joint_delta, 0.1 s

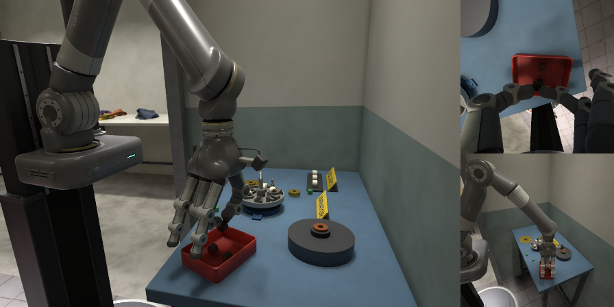R joints -11 25 -21 115 -2 48 77, 539 -65 79, 0 -3 -100, -27 -96 3, 7, tips 0 -17 158, 30 100 174, 0 14 160, -30 99 175. Torso joints 764. Base. Camera 781 -529 361, -41 87 -26, 91 41 -4

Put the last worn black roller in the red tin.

R518516503497507493479493t500508496i500498500m500488494r500498501 B500500500
